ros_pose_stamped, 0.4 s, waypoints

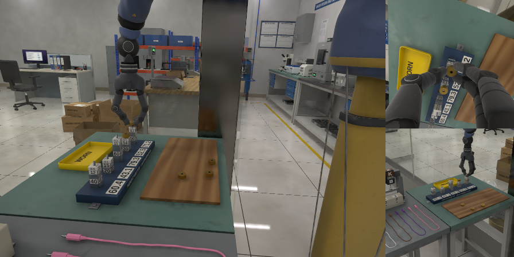R -261 -958 121, 0 -1 -100, -3 100 -1, 12, tips 0 -18 176, 15 17 177, -15 17 177. Base. Camera 629 -837 373, -94 12 -31, 12 99 3
pose: {position: {x: -0.2606, y: -0.9577, z: 0.1211}, orientation: {x: -0.015, y: 1.000, z: -0.003, w: 0.001}}
gripper: {position: 0.0121}
thumb: {thumb_x: 0.0000, thumb_y: -0.0175, thumb_z: 0.1762}
index: {index_x: 0.0152, index_y: 0.0167, index_z: 0.1771}
middle: {middle_x: -0.0152, middle_y: 0.0175, middle_z: 0.1772}
base: {forward: 0.0000, left: 0.0000, turn_left: 0.000}

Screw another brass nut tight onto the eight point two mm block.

pose: {position: {x: -0.2623, y: -0.9565, z: 0.1213}, orientation: {x: 0.369, y: 0.929, z: -0.002, w: 0.000}}
gripper: {position: 0.0000}
thumb: {thumb_x: 0.0000, thumb_y: -0.0058, thumb_z: 0.1714}
index: {index_x: 0.0152, index_y: 0.0072, index_z: 0.1742}
middle: {middle_x: -0.0152, middle_y: 0.0088, middle_z: 0.1743}
base: {forward: -0.0001, left: 0.0000, turn_left: -0.001}
